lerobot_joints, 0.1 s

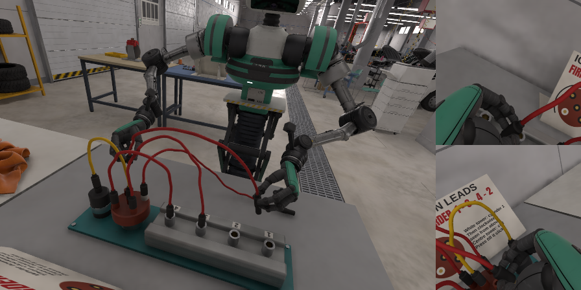R joints 20 66 -46 106 -10 -31 152, 557 -287 169, 64 58 -50, 67 -74 0, 12, tips 15 33 124, 24 60 125, 7 61 125, -10 43 56, -22 42 51. L joints 26 42 -51 103 -10 -37 133, 564 103 157, 51 -70 -50, -81 -58 -1, 12, tips 15 -34 123, 24 -61 125, 6 -61 124, -10 -43 56, -22 -42 51. Torso joints 361. Base. Camera 992 69 523, -86 -19 -48, -28 95 11
{"right_j1.pos": 20.3, "right_j2.pos": 65.6, "right_j3.pos": -45.6, "right_j4.pos": 105.7, "right_j5.pos": -9.8, "right_j6.pos": -31.3, "right_j7.pos": 151.8, "right_grip.pos": 13, "right_thumb_x.pos": 14.5, "right_thumb_y.pos": 33.4, "right_thumb_z.pos": 123.5, "right_index_x.pos": 23.9, "right_index_y.pos": 60.1, "right_index_z.pos": 125.0, "right_middle_x.pos": 6.9, "right_middle_y.pos": 60.8, "right_middle_z.pos": 124.9, "right_ring_x.pos": -9.8, "right_ring_y.pos": 43.0, "right_ring_z.pos": 55.7, "right_little_x.pos": -22.0, "right_little_y.pos": 41.8, "right_little_z.pos": 50.5, "left_j1.pos": 26.2, "left_j2.pos": 42.4, "left_j3.pos": -51.1, "left_j4.pos": 102.7, "left_j5.pos": -9.7, "left_j6.pos": -36.7, "left_j7.pos": 133.1, "left_grip.pos": 12, "left_thumb_x.pos": 14.5, "left_thumb_y.pos": -34.2, "left_thumb_z.pos": 123.4, "left_index_x.pos": 24.5, "left_index_y.pos": -60.5, "left_index_z.pos": 125.1, "left_middle_x.pos": 5.9, "left_middle_y.pos": -61.1, "left_middle_z.pos": 124.4, "left_ring_x.pos": -9.9, "left_ring_y.pos": -42.7, "left_ring_z.pos": 55.7, "left_little_x.pos": -21.7, "left_little_y.pos": -41.6, "left_little_z.pos": 50.9, "t1.pos": 360.7, "forward.pos": 0.0, "left.pos": 0.0, "turn_left.pos": 0.0}

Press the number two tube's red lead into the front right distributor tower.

{"right_j1.pos": 22.2, "right_j2.pos": 58.8, "right_j3.pos": -45.2, "right_j4.pos": 100.0, "right_j5.pos": -13.0, "right_j6.pos": -31.4, "right_j7.pos": 152.1, "right_grip.pos": 0, "right_thumb_x.pos": 18.5, "right_thumb_y.pos": 68.4, "right_thumb_z.pos": 105.5, "right_index_x.pos": 20.8, "right_index_y.pos": 42.4, "right_index_z.pos": 117.2, "right_middle_x.pos": 4.9, "right_middle_y.pos": 43.5, "right_middle_z.pos": 116.6, "right_ring_x.pos": -9.9, "right_ring_y.pos": 43.2, "right_ring_z.pos": 55.5, "right_little_x.pos": -21.4, "right_little_y.pos": 41.4, "right_little_z.pos": 51.0, "left_j1.pos": 29.3, "left_j2.pos": 35.3, "left_j3.pos": -51.1, "left_j4.pos": 93.9, "left_j5.pos": -12.6, "left_j6.pos": -35.2, "left_j7.pos": 134.4, "left_grip.pos": 0, "left_thumb_x.pos": 19.2, "left_thumb_y.pos": -67.5, "left_thumb_z.pos": 107.2, "left_index_x.pos": 20.7, "left_index_y.pos": -41.7, "left_index_z.pos": 117.1, "left_middle_x.pos": 5.1, "left_middle_y.pos": -44.7, "left_middle_z.pos": 116.6, "left_ring_x.pos": -10.2, "left_ring_y.pos": -42.0, "left_ring_z.pos": 56.2, "left_little_x.pos": -21.0, "left_little_y.pos": -40.7, "left_little_z.pos": 51.6, "t1.pos": 360.3, "forward.pos": 0.0, "left.pos": 0.0, "turn_left.pos": 0.0}
